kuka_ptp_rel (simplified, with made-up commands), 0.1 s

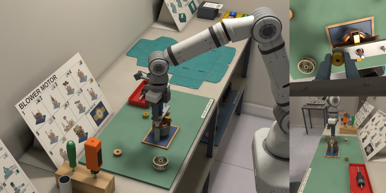R joints -9 18 99 0 62 31, 560 83 140, 0 0 -100, -36 -93 0, 24. Torso joints 344. Camera 421 1345 1067, 12 -82 -55, -99 -14 0

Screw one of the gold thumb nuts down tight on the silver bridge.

PTP_REL {A1 0.01, A2 0.00, A3 0.00, A4 0.02, A5 0.00, A6 12.25}
GRIP(0.0)
